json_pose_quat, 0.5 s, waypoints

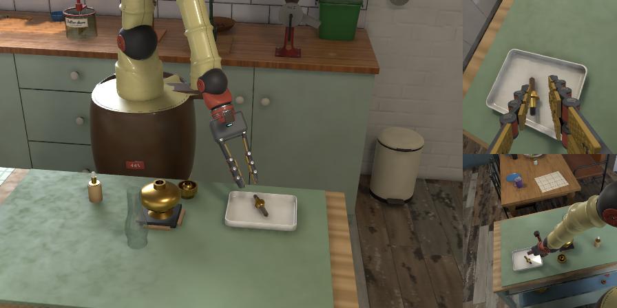R 525 368 112, 49 37 -79, 32 -92 -23, 27. Camera 1862 339 914, -88 -1 -48, -2 100 2
{"arm": {"position": [0.525, 0.368, 0.112], "rotation": [0.159, -0.938, -0.122, -0.281], "gripper": 0.027}}

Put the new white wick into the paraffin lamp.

{"arm": {"position": [0.526, 0.353, 0.137], "rotation": [0.099, -0.973, -0.119, -0.173], "gripper": 0.034}}
